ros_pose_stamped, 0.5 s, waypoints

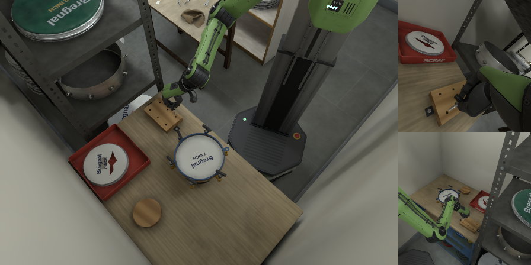R 373 -474 127, 0 0 -100, 21 -98 0, 5, tips 16 36 124, 23 57 125, 6 54 125, -10 42 56. Base. Camera 931 -146 1116, -43 -16 -89, -36 93 0
pose: {position: {x: 0.3729, y: -0.4740, z: 0.1265}, orientation: {x: -0.995, y: -0.103, z: -0.001, w: 0.001}}
gripper: {position: 0.0046}
thumb: {thumb_x: 0.0155, thumb_y: 0.0356, thumb_z: 0.1240}
index: {index_x: 0.0228, index_y: 0.0567, index_z: 0.1248}
middle: {middle_x: 0.0056, middle_y: 0.0539, middle_z: 0.1253}
ring: {ring_x: -0.0099, ring_y: 0.0424, ring_z: 0.0564}
base: {forward: 0.0000, left: 0.0000, turn_left: 0.000}

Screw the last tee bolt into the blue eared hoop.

pose: {position: {x: 0.4296, y: -0.3449, z: 0.2449}, orientation: {x: -0.942, y: -0.336, z: 0.007, w: 0.011}}
gripper: {position: 0.0000}
thumb: {thumb_x: 0.0165, thumb_y: 0.0566, thumb_z: 0.1150}
index: {index_x: 0.0213, index_y: 0.0468, index_z: 0.1210}
middle: {middle_x: 0.0051, middle_y: 0.0424, middle_z: 0.1194}
ring: {ring_x: -0.0099, ring_y: 0.0434, ring_z: 0.0554}
